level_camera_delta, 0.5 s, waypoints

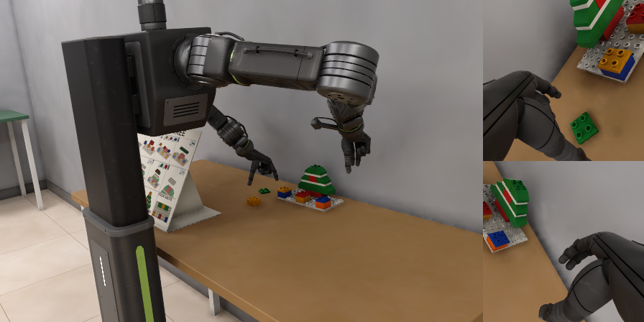R 267 343 1181, 1 100 0, 45 0 89, 56, tips 13 5 104, 20 73 105, 5 73 105, -9 34 55, -19 34 49. L 38 463 1495, 0 100 0, -95 0 -30, 60, tips 13 10 103, 13 -88 104, 5 -37 63, -8 -33 56, -18 -33 50. Base. Camera 506, -2 25 97, 100 8 0

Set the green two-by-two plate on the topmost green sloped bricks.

R500500500500500500499t500500500i500500500m500500500r500500499l500500500 L500516500500500500477t500486494i500520487m500500500r500500500l500500500 B500500500
